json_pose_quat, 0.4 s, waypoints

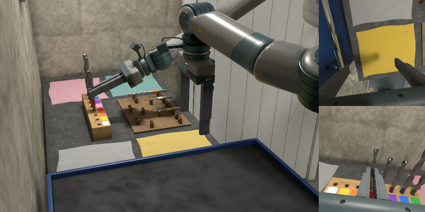R 832 -33 914, 90 23 -37, 25 -97 0, 9. L 531 263 954, 0 0 -100, 25 -97 0, 128. Camera 656 1120 1378, -4 -91 -41, -100 4 -1
{"right": {"position": [0.832, -0.033, 0.914], "rotation": [0.070, -0.822, -0.104, -0.555], "gripper": 0.009}, "left": {"position": [0.531, 0.263, 0.954], "rotation": [0.002, 0.992, 0.125, 0.000], "gripper": 0.128}}

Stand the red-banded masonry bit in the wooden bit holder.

{"right": {"position": [0.832, -0.033, 0.902], "rotation": [0.071, -0.822, -0.104, -0.555], "gripper": 0.000}}
